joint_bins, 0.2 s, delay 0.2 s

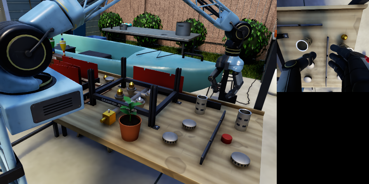R joints 2 58 -36 75 35 59 37, 811 -299 161, -1 1 -100, 16 -99 -1, 41, tips 0 -33 176, 30 31 178, 0 31 178, -30 31 178. Torso joints 669. Base. Camera -96 -614 544, 65 63 -42, 71 -71 3

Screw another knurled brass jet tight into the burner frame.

144 144 135 95 121 138 101 69 128 128 128 128 128 128 128 128 128 128 128 128 128 128 128 128
